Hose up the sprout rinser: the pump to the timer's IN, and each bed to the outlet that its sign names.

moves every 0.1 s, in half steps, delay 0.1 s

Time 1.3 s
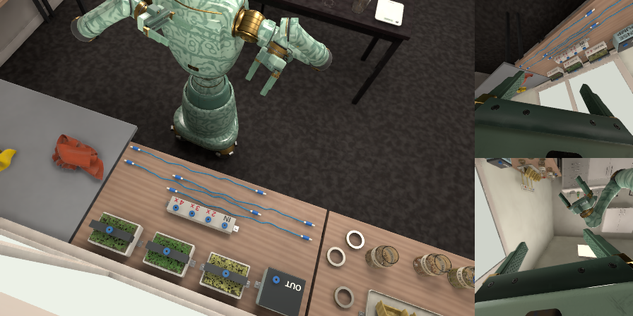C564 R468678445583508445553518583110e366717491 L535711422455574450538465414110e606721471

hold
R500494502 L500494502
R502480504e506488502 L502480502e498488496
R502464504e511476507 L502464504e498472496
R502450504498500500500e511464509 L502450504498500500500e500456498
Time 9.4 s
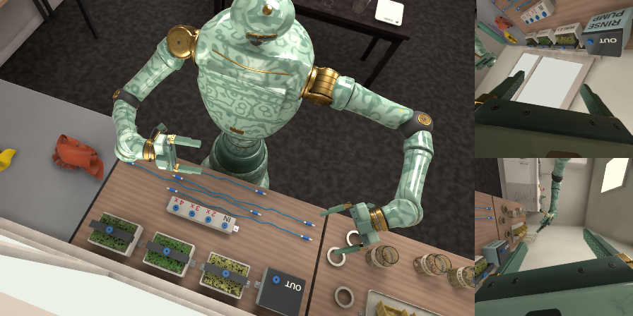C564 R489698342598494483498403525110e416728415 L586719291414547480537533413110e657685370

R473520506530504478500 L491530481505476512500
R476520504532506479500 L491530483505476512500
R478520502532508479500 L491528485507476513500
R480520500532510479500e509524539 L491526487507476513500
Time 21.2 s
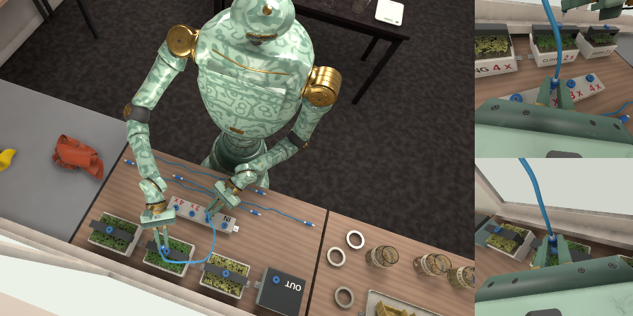C564 R458764287517550415402500481014e427731403 L493780322436550442433500574014e585760398

hold
hold
hold
Le507500491
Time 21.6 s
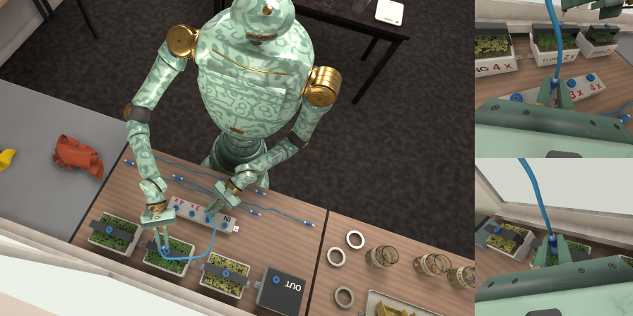C564 R458764287517550415402500481014e427731402 L494780322436550442433500574014e585760398

Le525498468
Le538494447
Le541488439
L502500500e537484437
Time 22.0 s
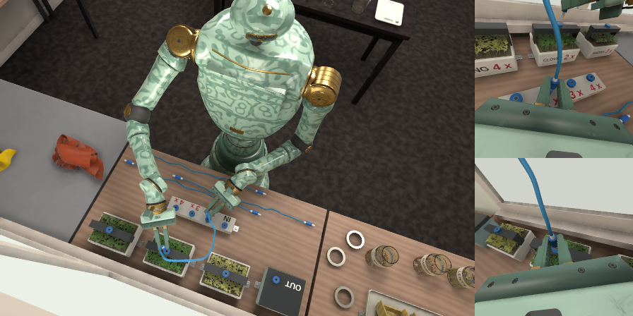C564 R458764287517550415402500481014e427731402 L493780322436550442433500574014e589760392

R502502500 L502502498e526488456
R502504498 L502504496e510494479
R502508496 L500506494e503498492
R504512496498500502500 L501510492e500498494
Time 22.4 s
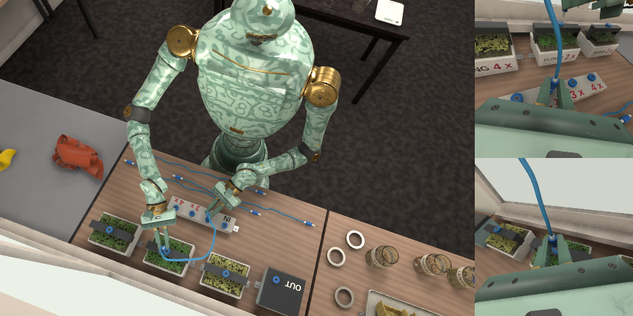C564 R458764287517550415402500481014e427731402 L494781321436550442433500574014e595758383

R504518496 L501516492e498500496
R504520498 L502518494e498500498
R500522498 L500520496e498500500
R500524500502500502500 L500522500502500498500
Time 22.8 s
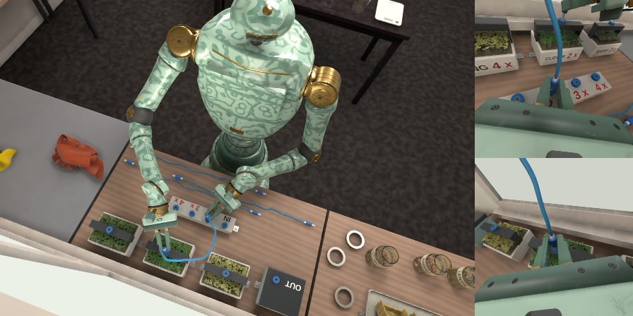C564 R459768286516550415402499481014e429732402 L494784320436550442433500574014e595757382

R500524500504504502500 L502524498502496496500
R500530500506508500500 L500530498504492496500
R500532498506514500500 L500528498504484496500
R500532498506520500500 L500530498504478494500
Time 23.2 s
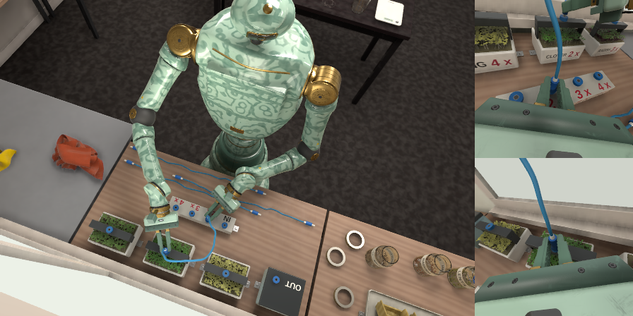C564 R459770286513550414401498484014e432734402 L494786320437549440432500573014e593758384

R498534498508524499500 L500530496506476495500
R498538498508526497500 L500532496508474495500
R496540498510526497500 L500532496508474497500
R496542498510526499500 L500534496508476495500
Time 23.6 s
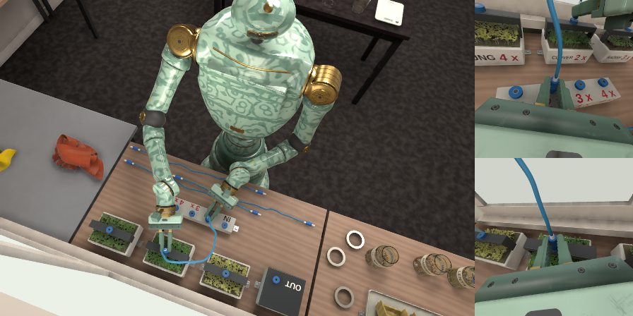C564 R459771286497549413400498502014e443742402 L494787320450549429419500558014e582760396

R496544498510520499500 L500534496508480495500
R496544498510514497500 L500534496508486495500
hold
hold
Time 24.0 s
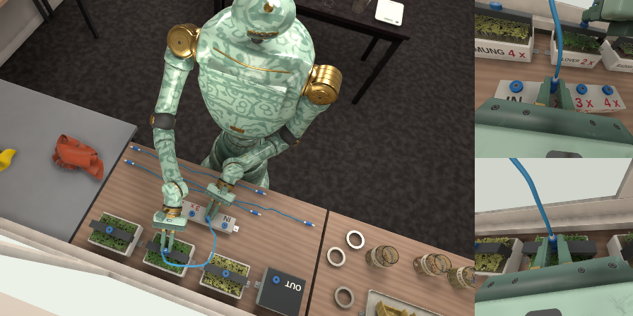C564 R459771286486549414401499515014e449744402 L494787320459549423412500547014e576760401

hold
hold
hold
L498530496508498497500
R498532498 L498530496508500497500
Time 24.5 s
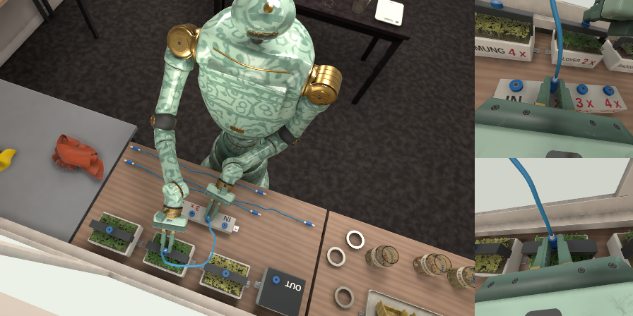C564 R459772286486549414401499515014e448744402 L494788320459549423412500547014e576760401

R498526498508502501500 L498528496506504497500
R498516500506502500500 L498528496506508495500
R498506500502500500500 L500528496506512495500
R500498500500500498500 L500528496506518495500
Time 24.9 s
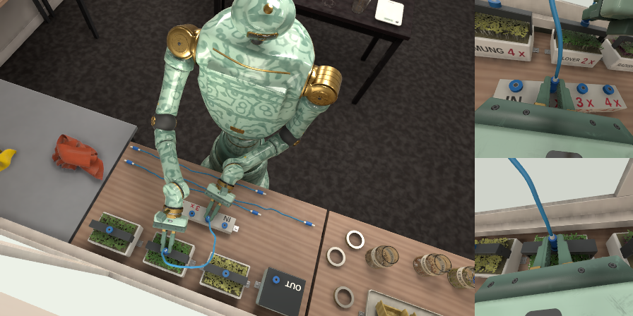C564 R459772286485550414401498516014e449744402 L494788320457550425413500550014e577760401

R500496500 L500530498506524495500
R500496500500500500500 L500530498506528495500
L500530498507530493500
L500532498505528492500
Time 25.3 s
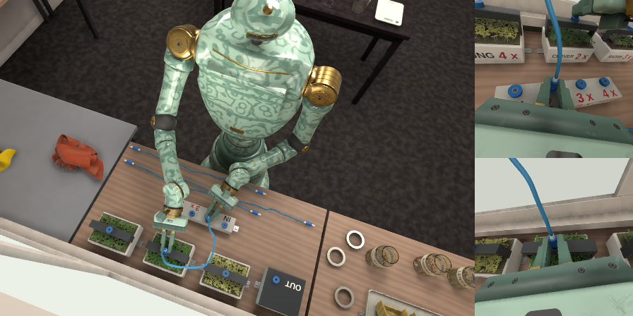C564 R459772286486550414401498516014e449745403 L494788320444550433423500564014e585760394

L500532498505524492500
L500532498505514492500
hold
L500532498505502492500
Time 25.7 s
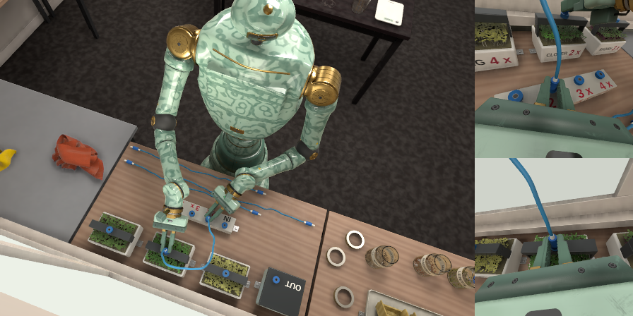C564 R459772286485550414401498516014e449744403 L494787320436550441432500574014e593758384

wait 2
L500524498504502494500
L502516498502502496500
L502506500500502498500e505496490
L502500500
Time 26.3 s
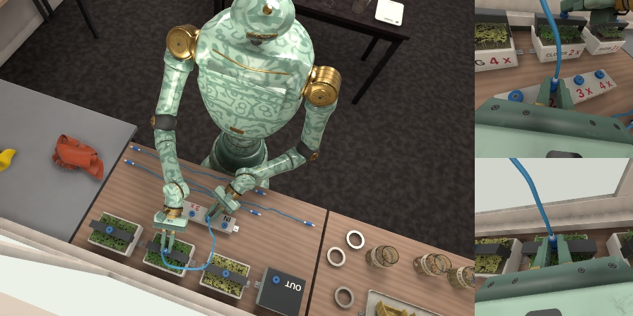C564 R459772286486550415401498516014e449745403 L494787320436550442433500574014e593758384

L500498500500500500500
hold
hold
R498496500498500500518 L500498500500500500518
hold
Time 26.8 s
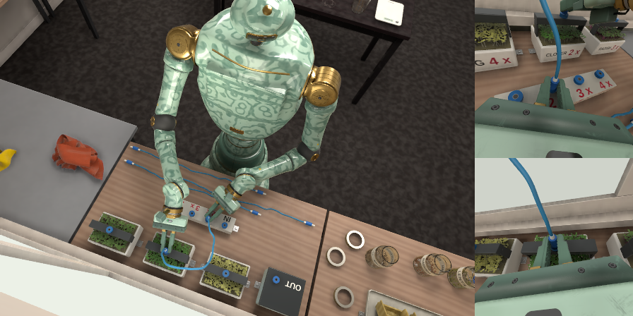C564 R459772286486550415401499516014e449744403 L494787320435550442433500574019e594758383

hold
R502502502
R502500504 L502500502
R503498510 L507496507
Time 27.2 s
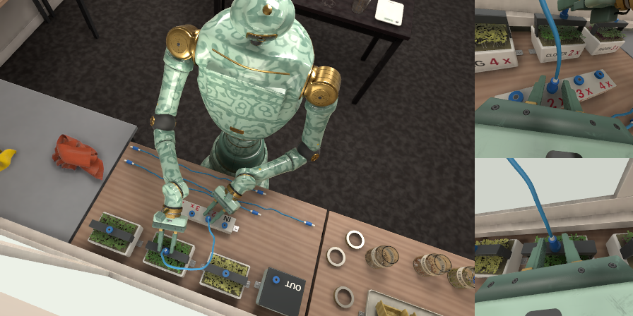C564 R459771286486549414401499516032e449744403 L494787319435550442433500574032e594757383

R502494520502500500500 L515492513
R503486534506496502500 L522488522500502494500
R504478548509492507500 L530484529501506488500
R499476560517488509500 L530480529504510480500
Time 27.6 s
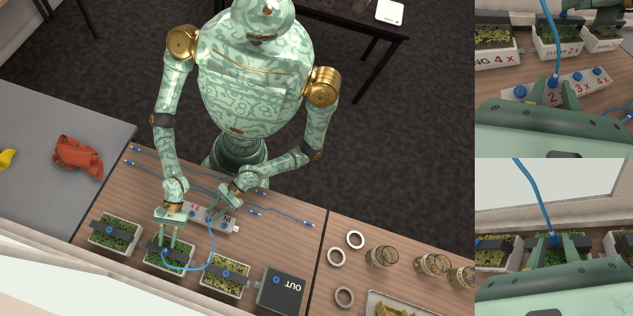C564 R460768292487552416401496513032e446746408 L498785324436553443435502576032e599757385

R494474568525484514500 L530480525504514474500
R486478573529480516500e446486524 L527480518507516468500
R478484572531478517500 L527484516507518466500
R472488572531478517500 L527484516507518466500
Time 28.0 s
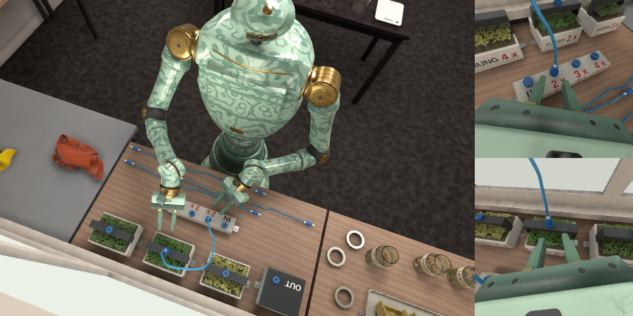C564 R458764305491564424401486500032e439745412 L503781327442565451443510582032e602755380

R468492574531480517494 L529484514507518464494
R466496573531480519500 L531484513505518464500
R464498573533478519500 L531484511505518464500
R462500571533478517500 L531486511507518464500
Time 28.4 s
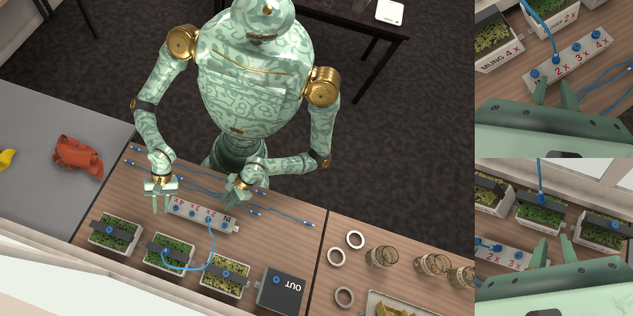C564 R451762320492578438405476482026e428741417 L509778330454579461458519589026e602753373

R460502571533478517500 L531488509507516464500
R458506571533478517500 L534490507507516466500e483488468
R458508571531480519500 L534492507507516466500
R460510569531480519500 L536494505507518466500
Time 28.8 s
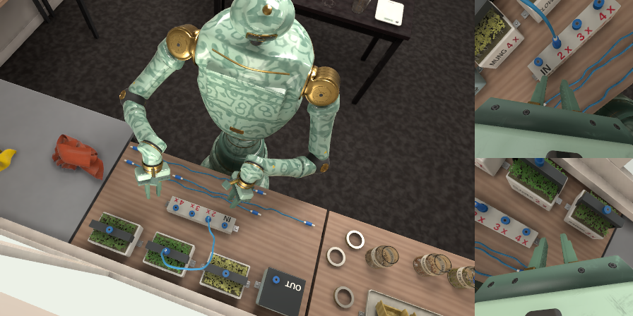C564 R443763335491589455413471461026e419735422 L516775332470590470475523594026e599751367

R460510569533480517500 L536496505507518464500
R458512569533480517500 L536500503507516464500
R456514567531478517500 L534502503507516464500
R456518567531478517500 L534506501507518466500e491478463
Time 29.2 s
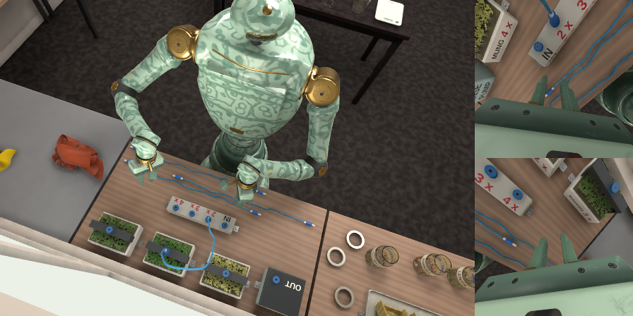C564 R435765350485595474423472442026e412729427 L524775333490597477493522597026e595749362

R458520567533480517500 L532510501505518466500e500464450
R461522565533480519500 L532516499505516466500e503456444
R459524563531480519500 L532518499507516466500e496454446
R459530563531480517500 L528522500507516466500e490458451
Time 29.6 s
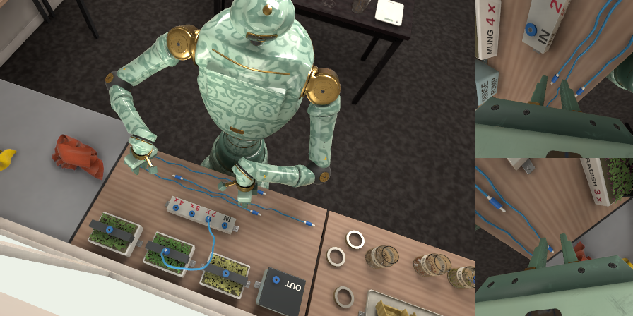C564 R426770363475597492437478426026e408724431 L530778334511597480512518598026e595742353

R459534561531480517500 L524524500507516466500e481460456
R461540557531480519500 L520528498507516466500e473464464
R464546553531480519500 L514530499507516466500e464470471
R472552542529480516500 L510530499506516470500e462476479
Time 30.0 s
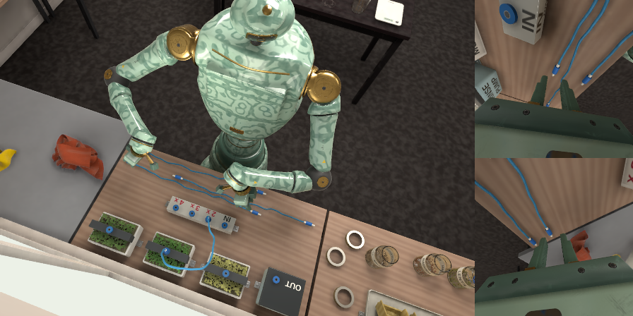C564 R417779377462592510453491412026e406724437 L535784333534592482529508595026e589732343

R479554532525484514500 L506528498506514474500e461480483
R486544521517488509500 L504522500503510482500e471488490
R493532511510494505500 L502516500503506490500e480494494
R498516506 L500508502500502496500e490498499
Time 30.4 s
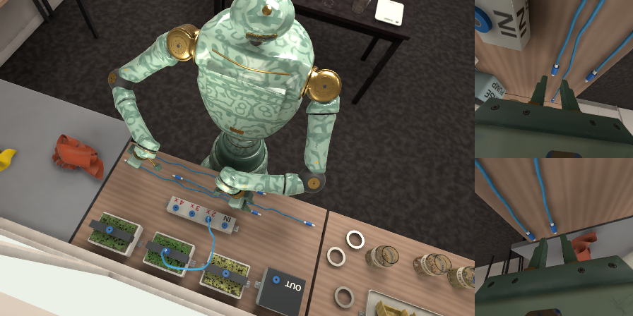C564 R413788382454587519462500408026e408727437 L536789333546587481537501593026e584730340

hold
L502500502500500500500
L502498500
hold
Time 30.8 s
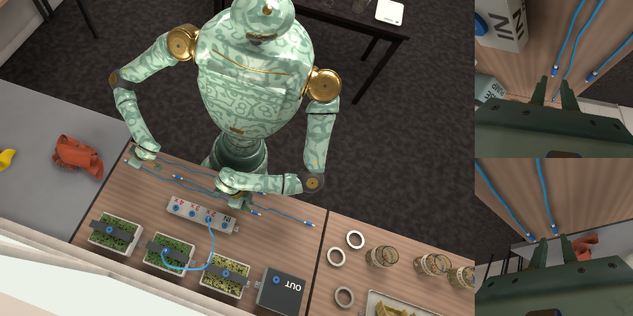C564 R413789383454587519462500408026e409728437 L536790333546587481537500593026e582729340

R500500500 L500500500
R498506502500498500500 L502506500
R494514502 L506514498e504502502
R486528505 L512526497e508504503
R481536507 L514534495
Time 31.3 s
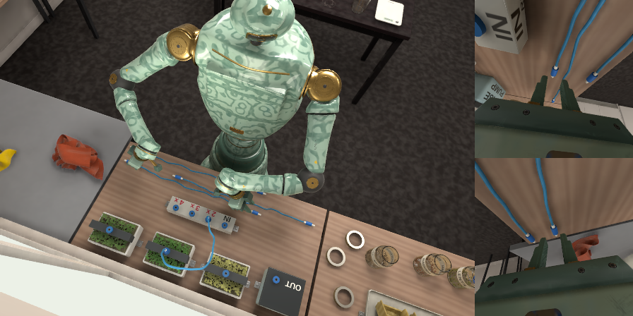C564 R412791383454587519463500407026e409728437 L537791333546587481537500593026e583730340

R481540509500498500500 L516536495
R481536509 L516534495
R483530507 L514530495
R486524505 L512524497
